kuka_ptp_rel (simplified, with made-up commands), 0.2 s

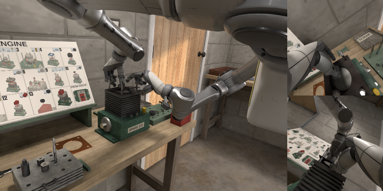R joints 41 40 -79 109 -65 -67 112, 607 -26 225, 88 28 -38, 36 11 92, 17, tips 15 27 134, 16 73 135, 7 47 80, -11 44 71. L joints 92 33 -98 97 60 -59 98, 700 -30 199, -11 -9 -99, -99 1 11, 11, tips 17 -32 122, 18 -70 124, 7 -46 80, -11 -43 71. Torso joints 691. Base. Camera 42 512 422, 64 -71 -29, -73 -68 6

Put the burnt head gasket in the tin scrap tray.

R: PTP_REL {A1 -0.77, A2 -1.13, A3 0.26, A4 -0.91, A5 -1.05, A6 -1.61, A7 -0.05}
R: GRIP(0.0)
R: SET_thumb({thumb_x 2.3, thumb_y 20.5, thumb_z -6.4})
R: SET_index({index_x 3.1, index_y -20.5, index_z -7.2})
R: SET_middle({middle_x 0.1, middle_y 0.0, middle_z -4.1})
R: SET_ring({ring_x 0.0, ring_y -0.2, ring_z -2.7})
L: PTP_REL {A1 -0.31, A2 -0.06, A3 -0.08, A4 -0.08, A5 -0.37, A6 0.11, A7 0.10}
L: GRIP(10.4)
